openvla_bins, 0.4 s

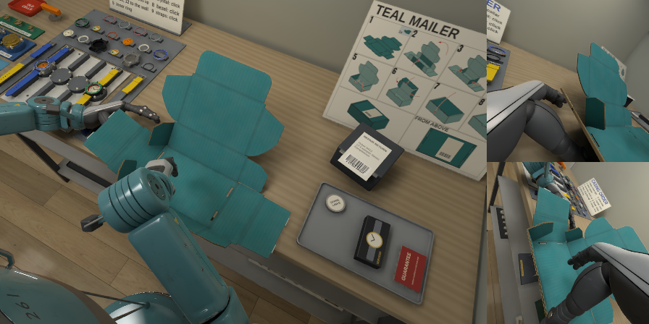R -155 73 616, 8 55 83, -11 -83 55, 96, tips 16 -12 123, 21 105 125, 4 106 125. L -264 -76 762, 78 62 2, -54 71 -45, 96, tips 15 12 123, 21 -104 125, 4 -106 125. Base. Camera 652, 4 -52 -86

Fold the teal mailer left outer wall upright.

126 146 167 138 146 156 255 128 128 128 128 128 128 128 128 128 128 128 128 128 128 128 255 128 128 128 128 128 128 128 128 128 128 128 128
